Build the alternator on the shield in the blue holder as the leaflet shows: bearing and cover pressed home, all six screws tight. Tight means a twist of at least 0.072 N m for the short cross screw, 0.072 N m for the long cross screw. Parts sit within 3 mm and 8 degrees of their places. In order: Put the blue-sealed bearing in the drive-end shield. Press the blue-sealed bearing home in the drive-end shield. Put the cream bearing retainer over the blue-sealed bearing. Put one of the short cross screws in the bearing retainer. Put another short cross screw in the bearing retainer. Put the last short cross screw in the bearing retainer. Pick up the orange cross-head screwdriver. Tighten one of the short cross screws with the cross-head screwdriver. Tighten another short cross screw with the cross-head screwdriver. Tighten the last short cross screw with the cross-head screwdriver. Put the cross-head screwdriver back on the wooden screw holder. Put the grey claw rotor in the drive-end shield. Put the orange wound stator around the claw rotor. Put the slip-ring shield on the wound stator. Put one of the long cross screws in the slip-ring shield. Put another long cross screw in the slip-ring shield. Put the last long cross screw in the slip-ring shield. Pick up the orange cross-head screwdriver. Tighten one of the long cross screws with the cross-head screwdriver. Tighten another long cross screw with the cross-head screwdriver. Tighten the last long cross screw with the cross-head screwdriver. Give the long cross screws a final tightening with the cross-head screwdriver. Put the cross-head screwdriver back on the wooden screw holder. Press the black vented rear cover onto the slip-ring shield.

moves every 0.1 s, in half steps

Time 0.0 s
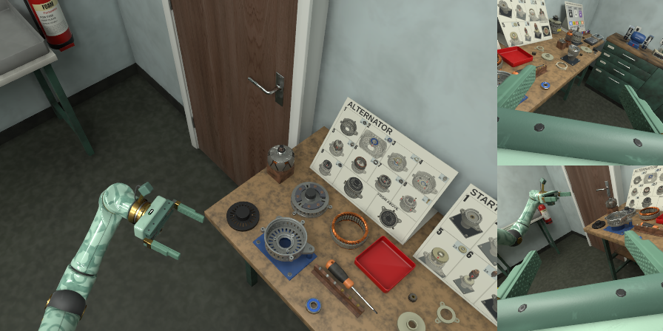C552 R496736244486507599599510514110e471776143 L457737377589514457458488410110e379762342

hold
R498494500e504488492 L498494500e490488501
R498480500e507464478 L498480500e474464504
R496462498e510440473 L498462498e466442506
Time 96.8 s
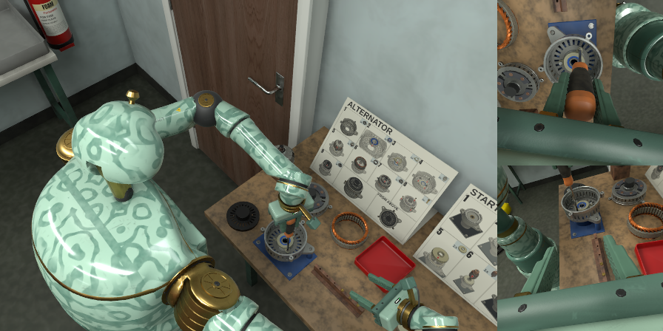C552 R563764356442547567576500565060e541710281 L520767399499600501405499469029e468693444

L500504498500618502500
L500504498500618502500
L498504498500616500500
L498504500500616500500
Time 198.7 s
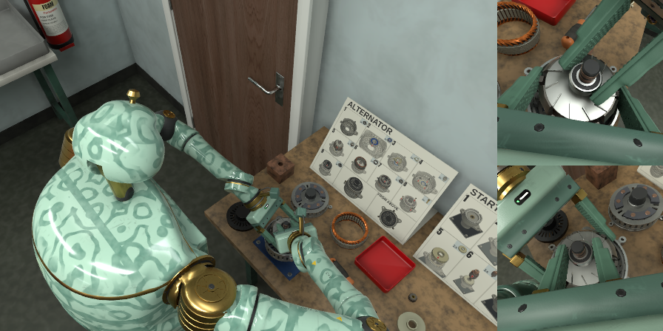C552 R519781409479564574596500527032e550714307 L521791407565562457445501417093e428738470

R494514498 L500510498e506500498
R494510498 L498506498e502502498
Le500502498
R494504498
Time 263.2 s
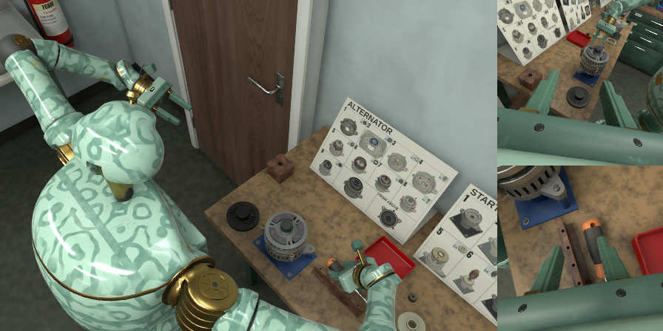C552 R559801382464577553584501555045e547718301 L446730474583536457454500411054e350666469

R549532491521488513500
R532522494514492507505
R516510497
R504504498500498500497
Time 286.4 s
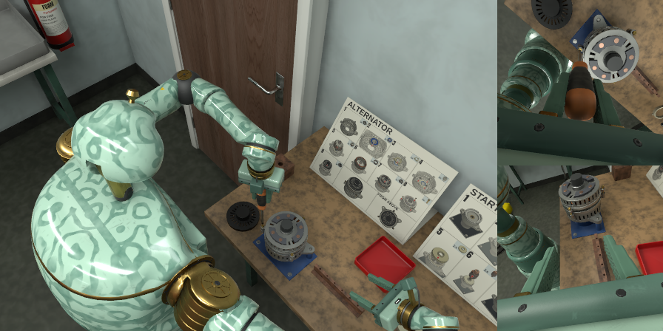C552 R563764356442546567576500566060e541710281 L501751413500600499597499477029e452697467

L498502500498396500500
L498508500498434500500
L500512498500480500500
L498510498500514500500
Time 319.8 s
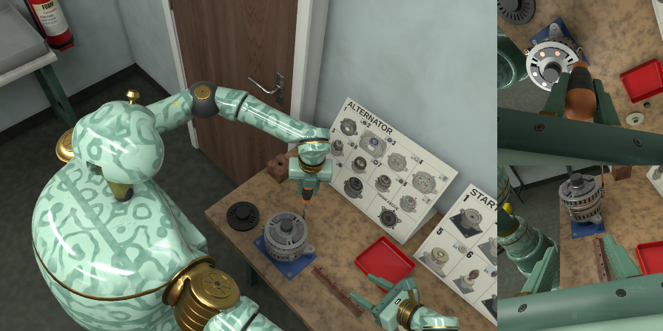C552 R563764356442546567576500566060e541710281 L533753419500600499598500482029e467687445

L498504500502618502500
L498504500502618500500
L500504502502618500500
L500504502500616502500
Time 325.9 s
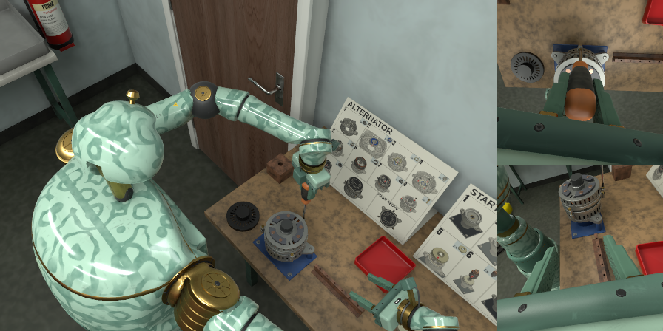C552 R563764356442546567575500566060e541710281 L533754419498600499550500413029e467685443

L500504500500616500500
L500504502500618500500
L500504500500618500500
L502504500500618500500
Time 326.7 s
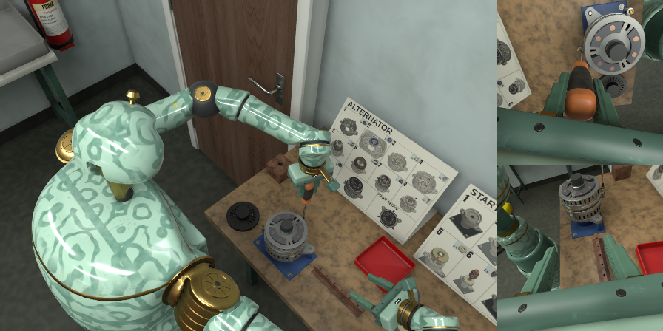C552 R563764356442546567576500566060e541710281 L533754419499600502406499465029e467683443

L500504500500616500500
L502504498500616502500
L502504498500618502500
L500504498500618502500
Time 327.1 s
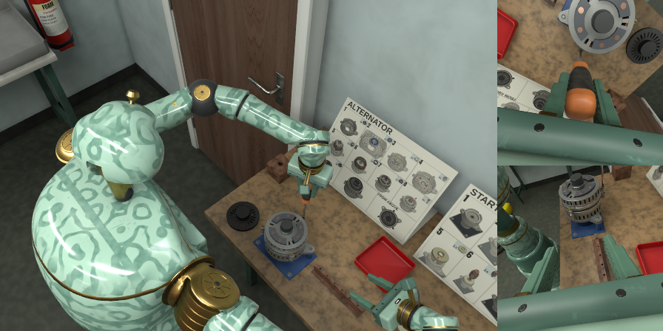C552 R563764356442546567576500566060e541710281 L533754419500600502418499557029e467683443

L500504498500610500500
L500504500498570500500
L500504500498526500500
hold
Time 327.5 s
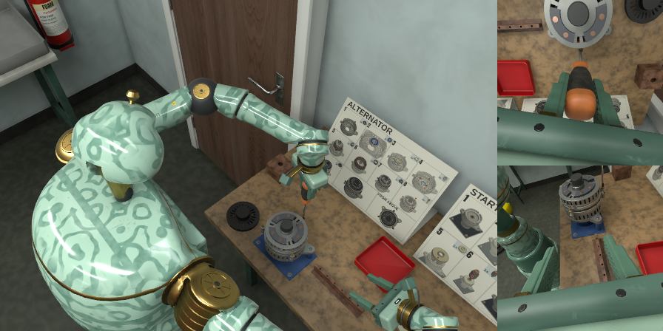C552 R563764356442546567576500566060e541710281 L533754419501600501457500590029e467682443

L500504498500502500500
hold
hold
L498490500498498500500
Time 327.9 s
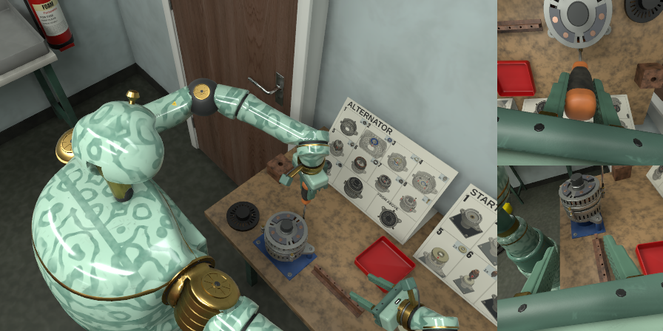C552 R563764356442546567576500566060e541710281 L533754419501600501458499591029e467682443

L498480500498490500500
L500480500498468500500
L500492500500442498500
L498498500500416498500
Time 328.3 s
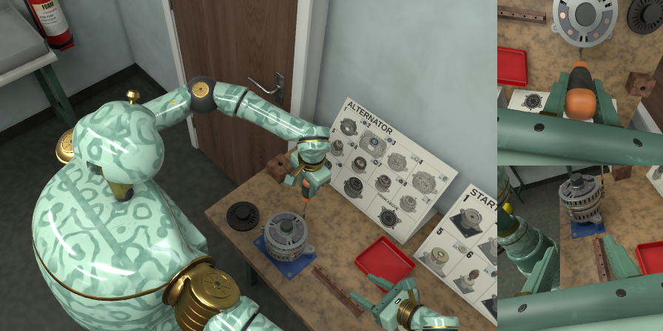C552 R563764356442546567576500566060e541710281 L533751419501600501437500578029e466681443

L498500500500398498500
L498500500498390498500
L498500500498388498500
L498500500500388498500
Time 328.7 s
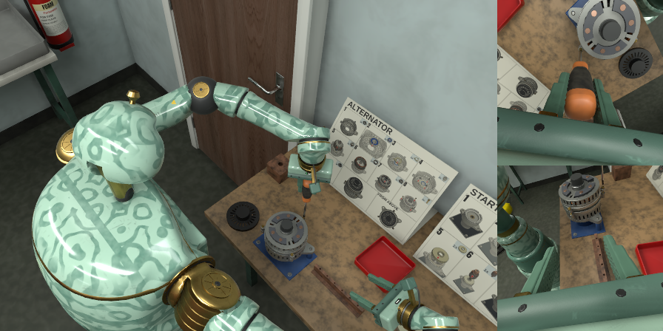C552 R563764356442546567576500566060e541710281 L533751419500600501402500520029e467681443

L498500500500388498500
L500500500498388498500
L500498500498388498500
L498498498500388498500
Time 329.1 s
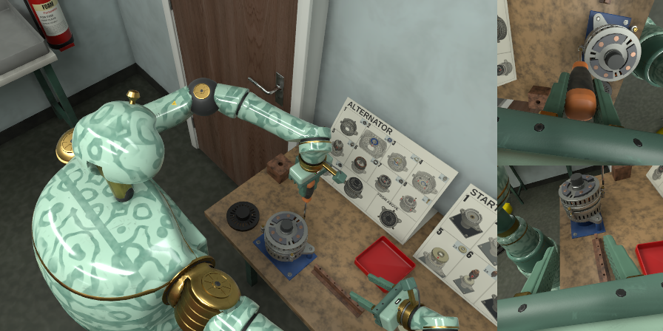C552 R563764356442546567576500566060e541710281 L533751419499600501427500432029e467682443

L498500498500388498500
L498500500500388498500
L498500500500388498500
L498500500498388498500
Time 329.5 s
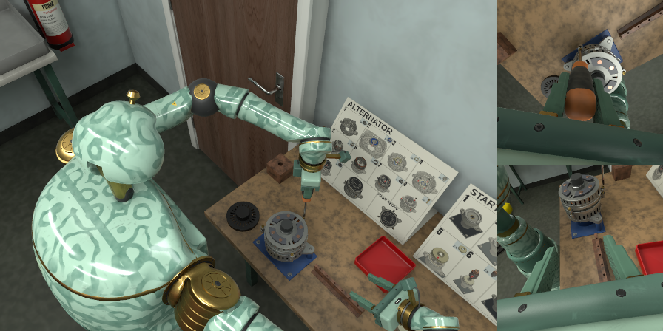C552 R563764356442546567576500566060e541710281 L533751419499600500502500400029e467682443

L500500500498388498500
L500500500498388500500e502512504
L498500498500388500500
L498500500500388498500
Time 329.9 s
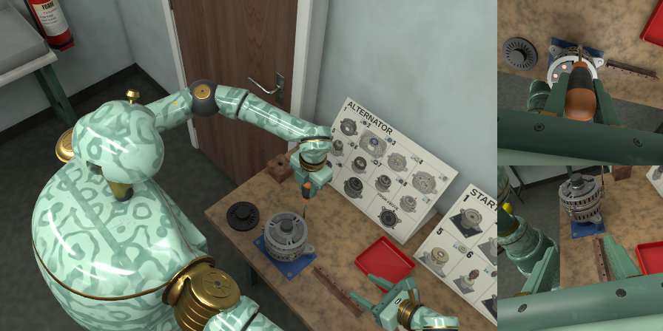C552 R563764356442546567575500566060e541710281 L533752419499600499576500435029e467684444

L498500500500388498500
L500498500498388498500
L500498500498388498500
L498500500500388500500
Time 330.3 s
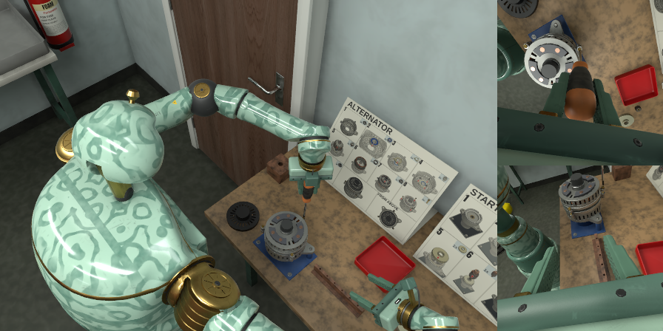C552 R563764356442546567575500566060e541710281 L533752419500600498600500502029e466685445

L498502500500394500500
L500506498500434498500
L500512498
L498510500500514500500
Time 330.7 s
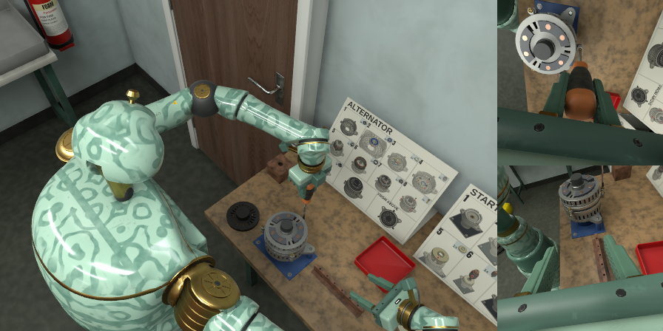C552 R563764356442546567576500566060e541710281 L533753419501600499581500559029e466686445

L498506500500540502500
L498506500500572502500
L498506500500600502500
L498504500500614502500
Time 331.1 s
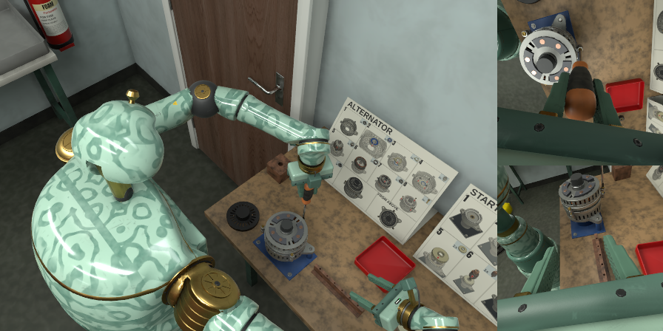C552 R563764356442546567576500566060e541710281 L533754419500600498599500514029e467686445

L498504500502618502500
L498504500502618502500
L500504502500618502500
L500504502500618502500
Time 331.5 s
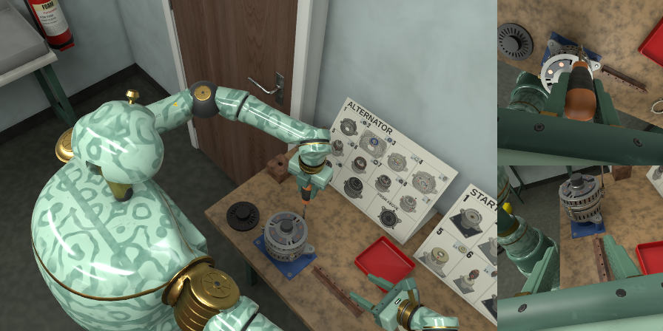C552 R563764356442546567576500566060e541710281 L533754419499600499581500442029e467685443

L500504502500616500500
L500504500502616500500
L500504500502618500500
L500504502500618500500
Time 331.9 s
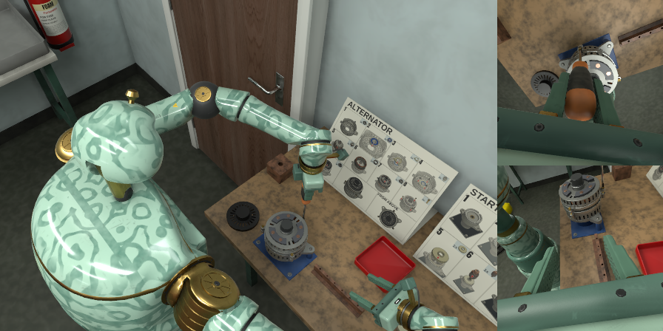C552 R563764356442546567575500566060e541710281 L533754419498600500498500400029e467684442

L500504502500618500500
L502504500500618500500
L502504500500618500500
L502504500500616500500
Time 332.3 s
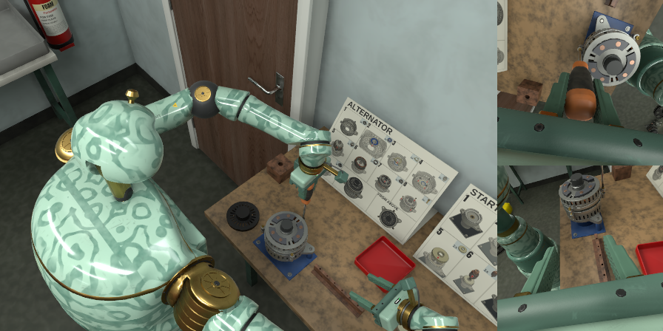C552 R563764356442546567575500566060e541710281 L533754419498600501423500437029e467683442

L502504500500616500500
L502504500498618500500
L502504500498618500500
L500504498500618500500
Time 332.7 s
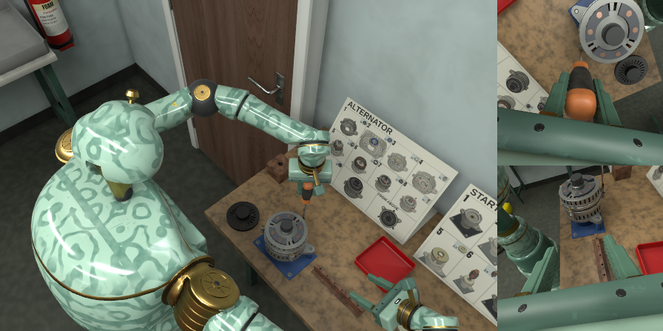C552 R563764356442546567575500566060e541710281 L533754419500600502402500518029e467683443

L500504498500618500500
L500504498500618502500
L500504498500610502500
L500504498498570502500
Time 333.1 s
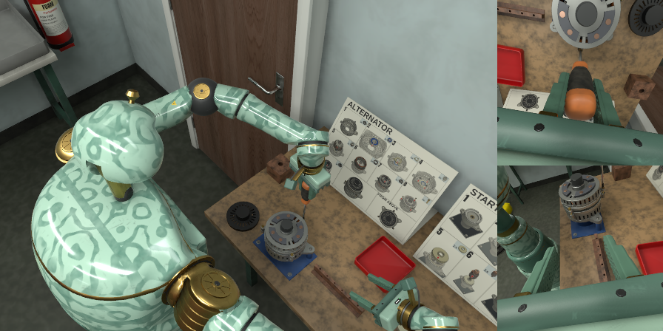C552 R563764356442546567576500566060e541710281 L533754419501600501448499585029e467682443

hold
hold
hold
L498490498498498500500
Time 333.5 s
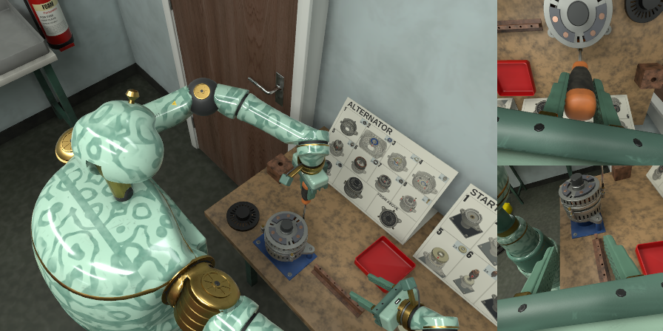C552 R563764356442546567576500566060e541710281 L533754419501600501457500590029e467682443

L498480498500492500500
L500480500500468498500
L498492500500442498500
L498500500498414498500
